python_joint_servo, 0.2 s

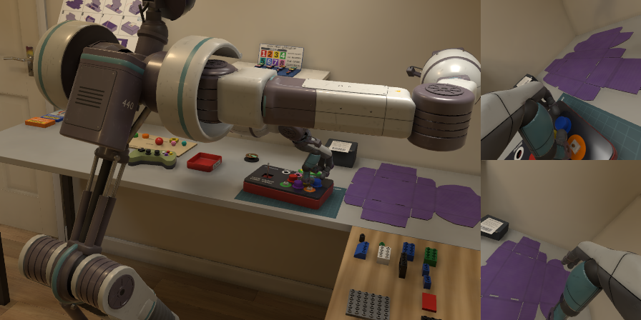R joints 122 84 -90 95 77 -60 23, 714 -635 282, 0 1 -100, 99 -16 0, 119, tips 21 -14 152, 30 130 154, 6 130 155. L joints 95 4 -90 98 32 -82 76, 626 -294 58, 1 1 -100, -94 33 0, 21, tips 24 -29 133, 25 -86 135, 9 -54 93. Torso joints 439. Base. Camera -881 -785 729, 83 43 -36, 48 -88 5
right.servo_j([2.131, 1.467, -1.572, 1.651, 1.353, -1.050, 0.403])
right.gripper.move(0.119)
right.move_thumb(0.021, -0.014, 0.152)
right.move_index(0.030, 0.130, 0.154)
right.move_middle(0.006, 0.130, 0.155)
left.servo_j([1.661, 0.062, -1.567, 1.702, 0.557, -1.440, 1.329])
left.gripper.move(0.021)
left.move_thumb(0.024, -0.029, 0.133)
left.move_index(0.025, -0.086, 0.135)
left.move_middle(0.009, -0.054, 0.093)
torso.move(0.439)
base.move(0.000, 0.000, 0.000)

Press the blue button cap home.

left.servo_j([1.664, 0.074, -1.565, 1.754, 0.559, -1.474, 1.347])
left.gripper.move(0.020)
left.move_thumb(0.024, -0.030, 0.133)
left.move_middle(0.009, -0.054, 0.092)
